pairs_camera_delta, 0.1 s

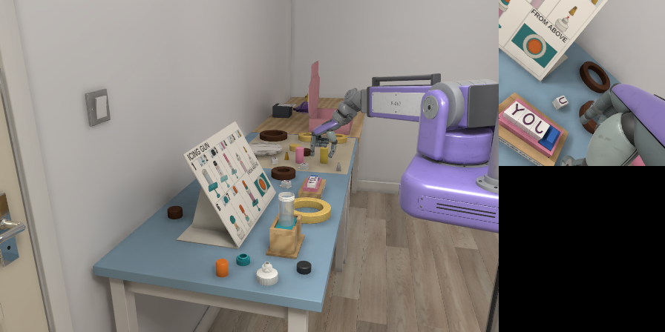R 266 -46 1585, 1 95 32, -96 -8 28, 28, tips 15 15 122, 15 80 123, 6 36 87, -8 32 78, -18 32 70. Base. Camera 597, -2 -95 -32

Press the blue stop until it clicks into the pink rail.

done
